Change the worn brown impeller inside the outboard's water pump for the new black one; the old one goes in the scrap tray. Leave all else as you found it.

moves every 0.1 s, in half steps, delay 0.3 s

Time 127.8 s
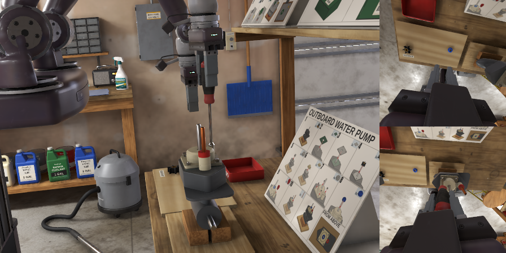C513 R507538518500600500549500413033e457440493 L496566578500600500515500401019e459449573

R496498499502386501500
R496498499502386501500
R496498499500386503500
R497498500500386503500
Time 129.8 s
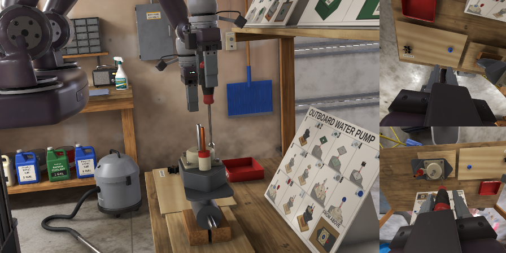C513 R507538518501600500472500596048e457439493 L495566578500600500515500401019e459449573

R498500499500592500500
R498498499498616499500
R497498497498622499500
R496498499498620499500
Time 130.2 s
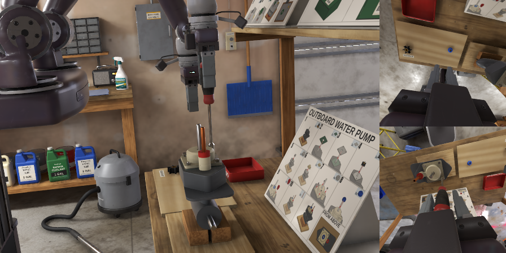C513 R507539518501600500496500600048e457440493 L495566578500600500515500401019e459449573

R497498497500620500500
R498498499500622500500
R498498499498620499500
R497500500498620499500
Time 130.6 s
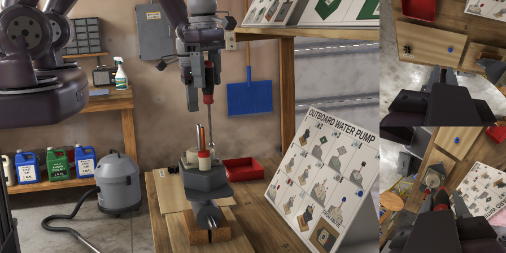C513 R507539518500600499574500567048e457440493 L495566578500600500515500401019e459449573

R497500500500618500500
R496498499500620500500
R497498497498622499500
R498498499498620499500
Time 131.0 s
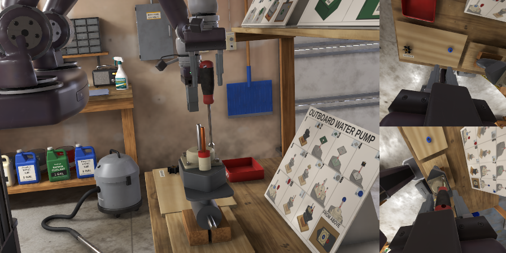C513 R507539518500600499599500486048e457440493 L496566578500600500515500401019e459449573

R498498499500620500500
R497498500501618498500
R497500500500620497500
R497498500498622499500
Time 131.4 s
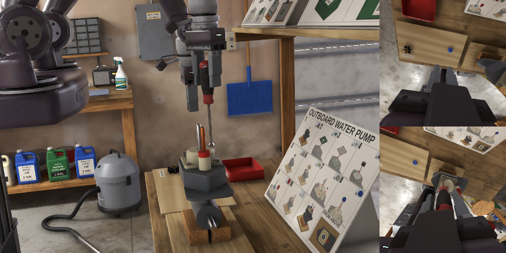C513 R507539518499600500552500415048e458440493 L495566578500600500515500401019e459449573

R497498497500622500500
R497498497500620500500
R498498499498622499500
R498498499498620499500
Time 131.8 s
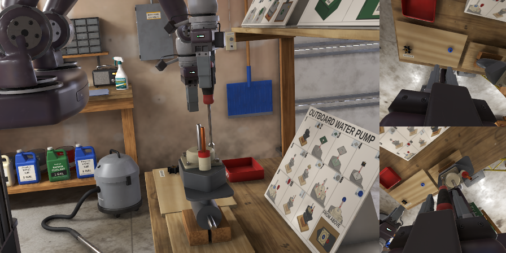C513 R507539518500600500467500405048e457440493 L495566578500600500515500401019e459449573

R498498499500620497500
R498498499500620497500
R496498499501612498460
R496498499500570500460
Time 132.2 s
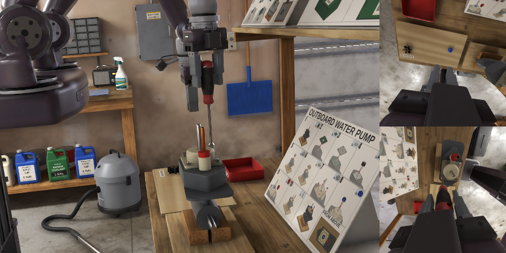C513 R507539518500600500406500465048e457440493 L496566578500600500515500401019e459449573

R498498499500528500460
R498498499500504500490
R498498499500490500490
R498498499500450500490
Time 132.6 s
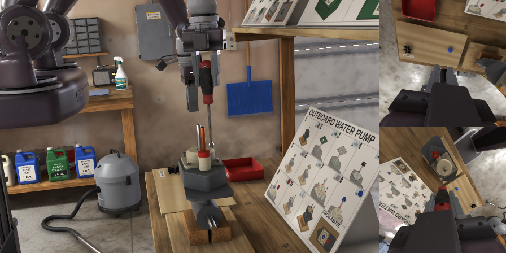C513 R507539518500600500404500529032e457440493 L495566578500600500515500401019e459449573

R497498500501406498500
R497498500501384498500
R498498499503380500500
R498498499502380501500
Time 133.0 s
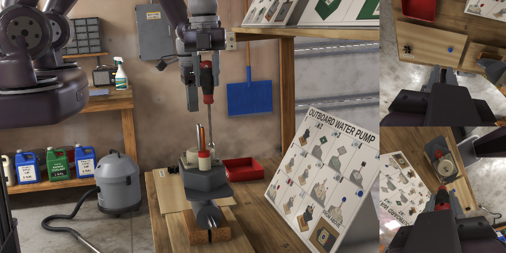C513 R507539518500600500400500505032e457440493 L495566578500600500515500401019e459449573

R498498499502380501500
R497498500500378500500
R497498500503378500500
R497498500503378500500
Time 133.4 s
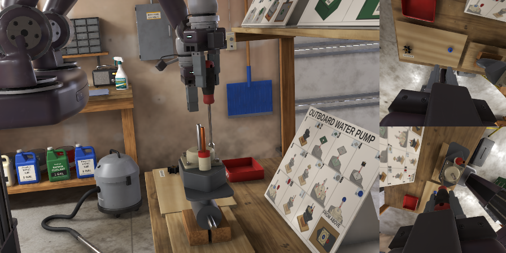C513 R507539518500600500432500427032e457440493 L495566578500600500515500401019e459449573

R497498500502380501500
R499498502502380501500
R499498502502378501500
R497498500503380503500
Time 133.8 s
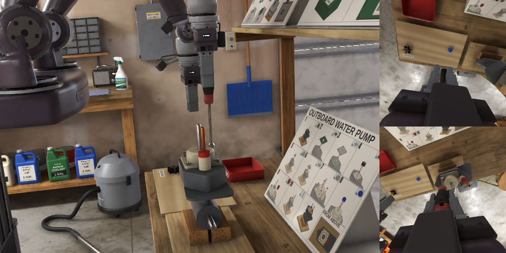C513 R507539518500600500515500401032e457440493 L495566578500600500515500401019e459449573

R497500500503378503500
R494500501503378503500
R494498501502378501500
R496498499502380501500
